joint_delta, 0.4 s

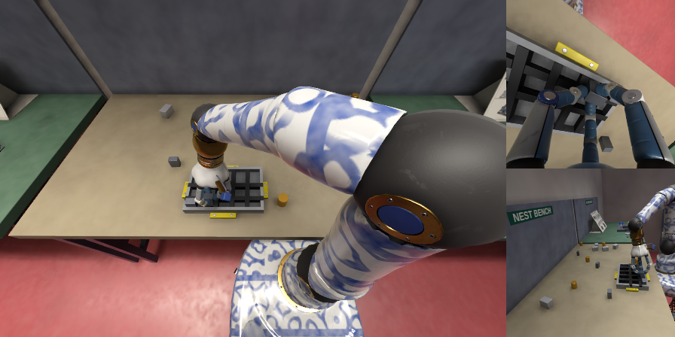R joints -34 0 11 121 15 60 -53, 257 276 922, -15 16 -97, 1 99 16, 16, tips 0 -14 145, 15 8 146, -15 8 146. Torso joints 403. Base. Head 0 55. Camera 12 151 1416, 57 0 -82, 0 -100 0

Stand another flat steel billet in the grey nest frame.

R454497550500372478659485t500504498i484496493m516497492 B500500500 E499500
